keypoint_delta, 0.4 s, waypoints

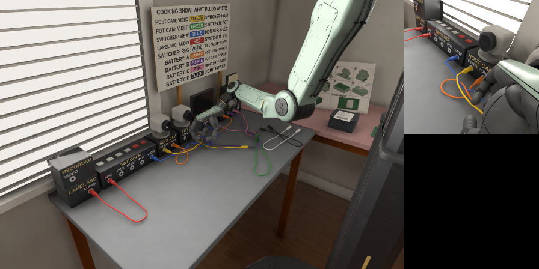R 8 570 972, -8 92 -39, -99 -1 17, 10, tips 22 36 129, 23 77 131, 8 53 89, -14 49 80. Base. Camera 635, 0 48 88, 100 -1 0

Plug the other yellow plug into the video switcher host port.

R511501508549500520542501490t500499500i500501500m500500500r500500500 B500500500
